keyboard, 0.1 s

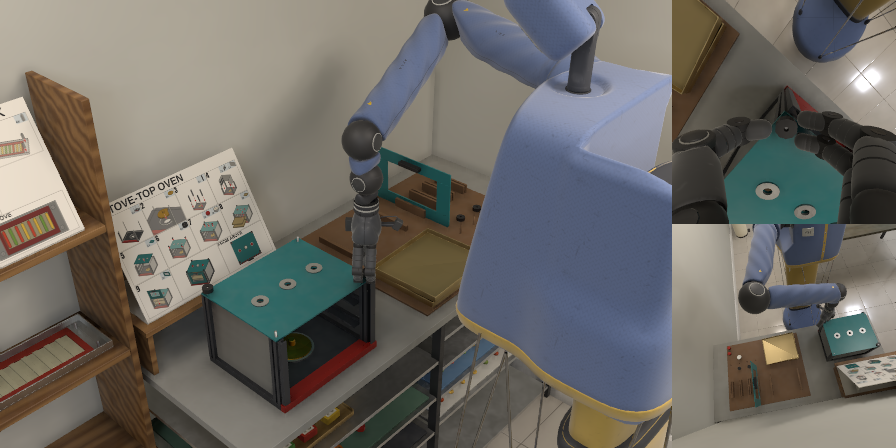R 49 1213 1683, 0 100 0, -13 0 -99, 28, tips 0 -26 158, 15 25 160, -15 24 160. Base. Camera 1440, -1 54 84, 100 2 0

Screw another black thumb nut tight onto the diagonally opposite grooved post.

> q10 x1
